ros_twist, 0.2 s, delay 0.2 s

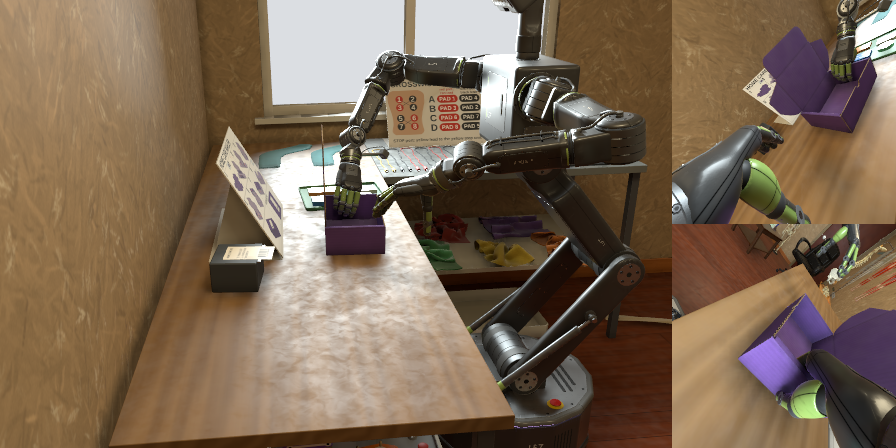R 502 -77 795, 22 0 -98, 0 100 0, 5, tips 15 47 123, 21 67 125, 4 67 124, -12 66 121, -27 68 109. L 422 357 921, 21 -14 -97, -79 56 -25, 96, tips 15 13 123, 21 -105 124, 4 -106 125, -13 -107 121, -28 -104 102. Base. Camera 699 1736 1447, -8 -93 -36, -100 9 -2

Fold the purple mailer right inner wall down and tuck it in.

right_twist: {linear: {x: -0.001, y: 0.010, z: 0.002}, angular: {x: -0.01, y: 0.00, z: 0.00}}
right_gripper: {position: 0.000}
right_thumb: {thumb_x: 0.000, thumb_y: 0.000, thumb_z: 0.000}
right_index: {index_x: 0.000, index_y: 0.000, index_z: 0.000}
right_middle: {middle_x: 0.000, middle_y: 0.000, middle_z: 0.000}
right_ring: {ring_x: 0.000, ring_y: 0.000, ring_z: 0.000}
right_little: {little_x: 0.000, little_y: 0.000, little_z: 0.000}
left_twist: {linear: {x: -0.001, y: 0.012, z: -0.004}, angular: {x: -0.01, y: 0.00, z: 0.00}}
left_gripper: {position: 0.096}
left_thumb: {thumb_x: 0.000, thumb_y: 0.000, thumb_z: 0.000}
left_index: {index_x: 0.000, index_y: 0.000, index_z: 0.000}
left_middle: {middle_x: 0.000, middle_y: 0.000, middle_z: 0.000}
left_ring: {ring_x: 0.000, ring_y: 0.000, ring_z: 0.000}
left_little: {little_x: 0.000, little_y: 0.000, little_z: 0.000}
cmd_vel: {linear: {x: -0.001, y: 0.002}, angular: {z: 0.00}}
